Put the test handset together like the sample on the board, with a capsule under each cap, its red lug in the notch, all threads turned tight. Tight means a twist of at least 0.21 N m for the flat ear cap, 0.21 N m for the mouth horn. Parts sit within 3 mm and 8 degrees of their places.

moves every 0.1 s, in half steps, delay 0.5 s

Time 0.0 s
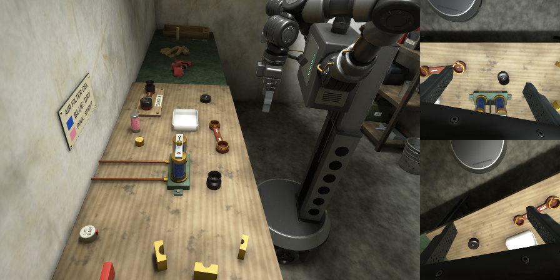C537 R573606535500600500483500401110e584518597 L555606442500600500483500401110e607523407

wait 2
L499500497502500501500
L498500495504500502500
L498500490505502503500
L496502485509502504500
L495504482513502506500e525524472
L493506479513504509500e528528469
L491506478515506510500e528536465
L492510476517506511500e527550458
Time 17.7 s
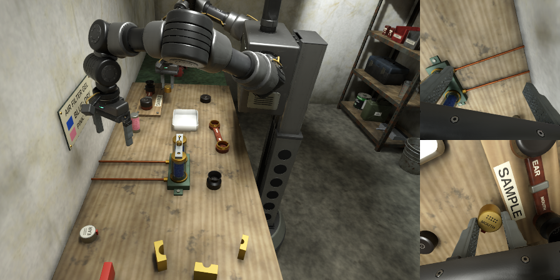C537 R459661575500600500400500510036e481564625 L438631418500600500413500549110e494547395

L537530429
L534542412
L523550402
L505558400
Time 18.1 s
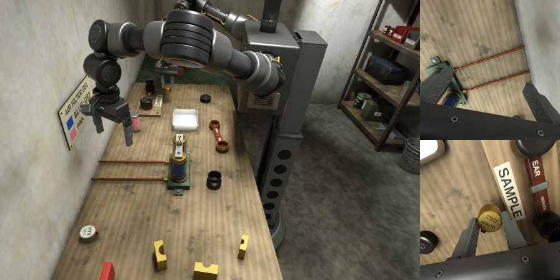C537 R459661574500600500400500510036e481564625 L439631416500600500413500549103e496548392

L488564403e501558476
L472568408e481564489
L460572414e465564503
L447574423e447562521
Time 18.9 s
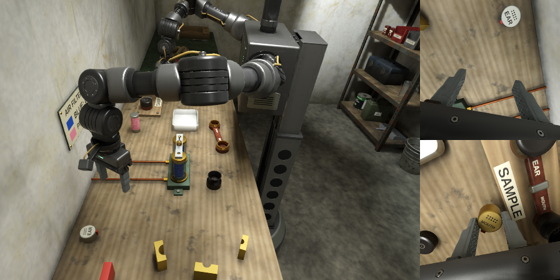C537 R459661574500600500400500510036e481564625 L443652381501600501413500549074e500567380

L478536489
L492520498
hold
hold
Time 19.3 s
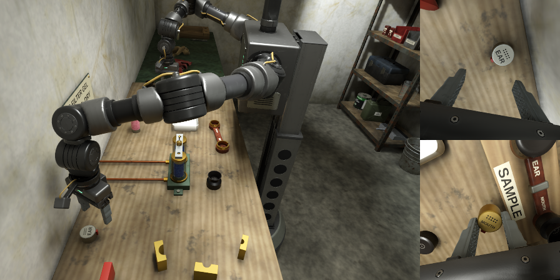C537 R459661574500600500400500510036e481564625 L432666368501600501413500549074e486581388

hold
hold
hold
L500500500
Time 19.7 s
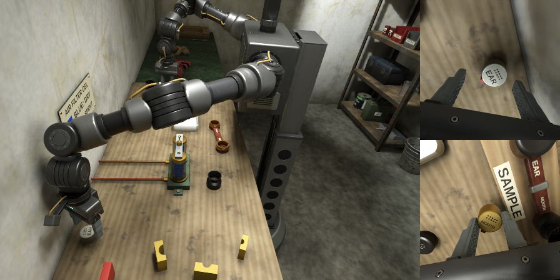C537 R459661574500600500400500510036e481564625 L429673366501600500413500549074e483586392

L497502501
L490506502499498502500
L489514504499498502486
L495524502
L498524499
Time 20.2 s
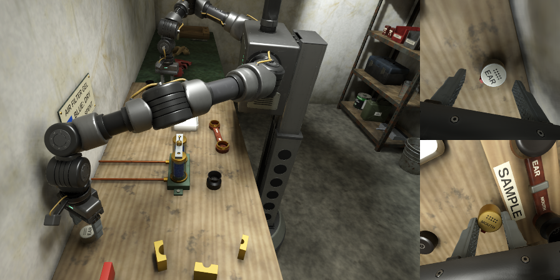C537 R459661574500600500400500510036e481564625 L428673366500600500413500549074e483586392

L500518500
L500510500
hold
hold
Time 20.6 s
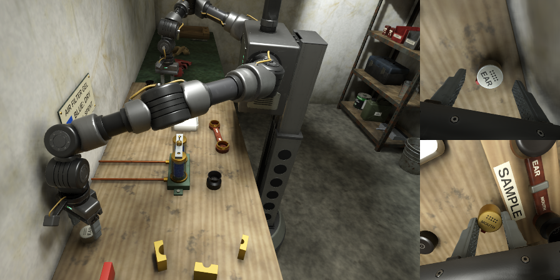C537 R459661574500600500400500510036e481564625 L427676366500600500412500548069e481588393

hold
L500500500500500500472
hold
hold
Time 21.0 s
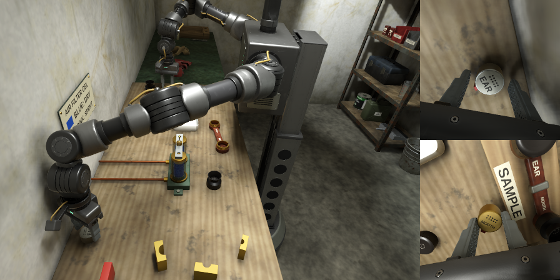C537 R459661574500600500400500510036e481564625 L427678366499600500412500548060e481590394

hold
L502498501
hold
hold
hold
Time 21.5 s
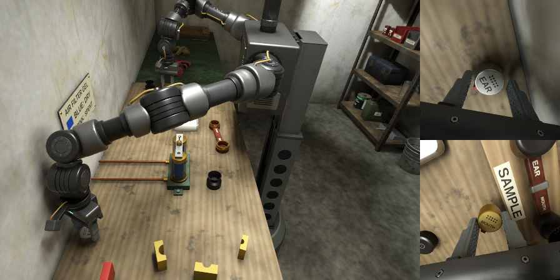C537 R459661574500600500400500510036e481564625 L427678366500600500412500548043e481590394

L506488510
L514474520
L525454535
L533442543
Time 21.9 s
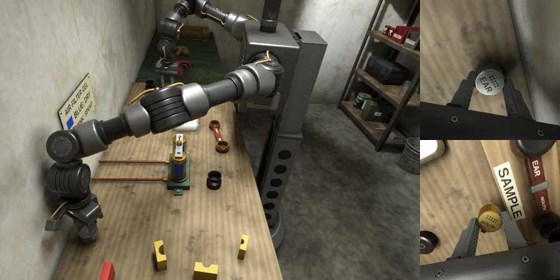C537 R459661574500600500400500510036e481564625 L427678366500600500412500548042e481590394

L535440546
L533446543
L524458534
L517472524
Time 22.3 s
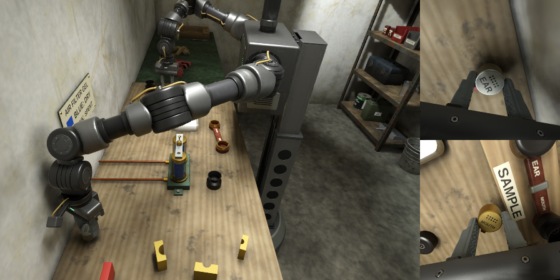C537 R459661574500600500400500510036e481564625 L428675369499600500412500548042e486584389

L509486513
hold
L500498500
hold
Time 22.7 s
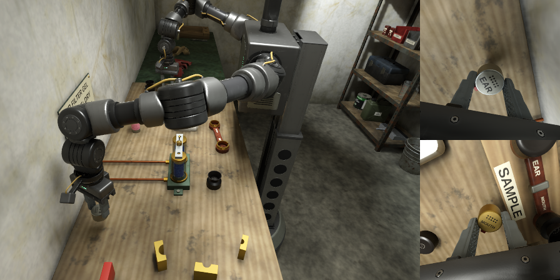C537 R459661574500600500400500510036e481564625 L435663378499600499412499548042e495577382

hold
B497500500
B489500500
B476500500
